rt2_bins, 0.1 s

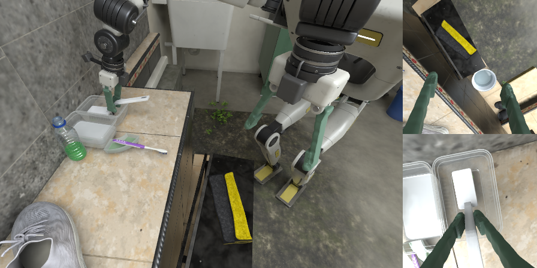R 774 -443 734, 17 -19 -97, -76 -65 0, 16. L 626 116 910, 0 0 -100, 0 100 0, 124. Camera 933 228 1200, -48 -53 -70, -77 64 3

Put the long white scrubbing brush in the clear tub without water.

0 128 128 128 128 128 128 171 128 128 128 128 128 128 0
